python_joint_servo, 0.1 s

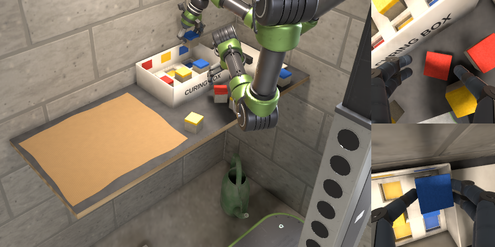R joints -11 34 71 21 -82 98, 726 -99 150, 30 -26 -92, -8 -97 25, 45, tips 0 -31 144, 12 31 146, -12 31 146. L joints -30 3 104 27 -93 82, 477 -32 86, 40 1 -92, -55 -80 -25, 66, tips 0 43 146, 12 -41 146, -12 -41 146. Torso joints 694. Base. Camera -476 1037 1025, 57 -53 -63, -67 -74 1
right.servo_j([-0.195, 0.588, 1.236, 0.368, -1.435, 1.715])
right.gripper.move(0.045)
right.move_thumb(0.000, -0.031, 0.144)
right.move_index(0.012, 0.031, 0.146)
right.move_middle(-0.012, 0.031, 0.146)
left.servo_j([-0.524, 0.057, 1.815, 0.478, -1.625, 1.423])
left.gripper.move(0.066)
left.move_thumb(0.000, 0.043, 0.146)
left.move_index(0.012, -0.041, 0.146)
left.move_middle(-0.012, -0.041, 0.146)
torso.move(0.694)
base.move(0.000, 0.000, 0.000)

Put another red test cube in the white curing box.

right.servo_j([-0.199, 0.578, 1.109, 0.376, -1.308, 1.668])
right.gripper.move(0.030)
right.move_thumb(0.000, 0.000, 0.133)
right.move_index(0.012, 0.006, 0.139)
right.move_middle(-0.012, 0.005, 0.138)
left.servo_j([-0.523, 0.045, 1.744, 0.480, -1.557, 1.377])
left.gripper.move(0.065)
left.move_thumb(0.000, 0.041, 0.146)
left.move_index(0.012, -0.039, 0.146)
left.move_middle(-0.012, -0.039, 0.146)
